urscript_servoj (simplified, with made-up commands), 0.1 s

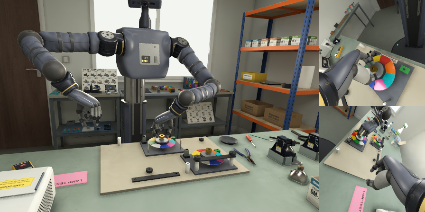R joints 51 88 -71 106 120 -52 -70, 401 -376 188, 0 0 -100, 34 94 0, 14, tips 15 27 124, 15 68 125, 6 44 74, -10 40 66, -21 39 60. L joints 48 16 -74 88 85 -76 -72, 373 -44 75, 0 0 -100, 67 74 0, 30, tips 16 -25 124, 24 -70 126, 5 -69 125, -10 -42 58, -22 -40 52. Torso joints 777. Base. Camera 1148 -489 444, -85 47 -24, 47 88 3
right: servoj([0.8893, 1.5429, -1.2372, 1.8531, 2.0929, -0.9120, -1.2168])
right: rq_move(217)
right: set_thumb([0.015, 0.027, 0.124])
right: set_index([0.015, 0.068, 0.125])
right: set_middle([0.006, 0.044, 0.074])
right: set_ring([-0.010, 0.040, 0.066])
right: set_little([-0.021, 0.039, 0.060])
left: servoj([0.8337, 0.2868, -1.2950, 1.5291, 1.4787, -1.3219, -1.2492])
left: rq_move(176)
left: set_thumb([0.016, -0.025, 0.124])
left: set_index([0.024, -0.070, 0.126])
left: set_middle([0.005, -0.069, 0.125])
left: set_ring([-0.010, -0.042, 0.058])
left: set_little([-0.022, -0.040, 0.052])
set_torso([0.777])
set_base([0.000, 0.000, 0.0000])

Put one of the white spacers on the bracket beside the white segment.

right: rq_move(218)
right: set_thumb([0.015, 0.027, 0.125])
right: set_middle([0.006, 0.043, 0.074])
left: rq_move(168)
left: set_thumb([0.015, -0.023, 0.125])
left: set_index([0.024, -0.071, 0.126])
left: set_middle([0.006, -0.071, 0.126])
left: set_ring([-0.010, -0.039, 0.062])
left: set_little([-0.021, -0.039, 0.058])
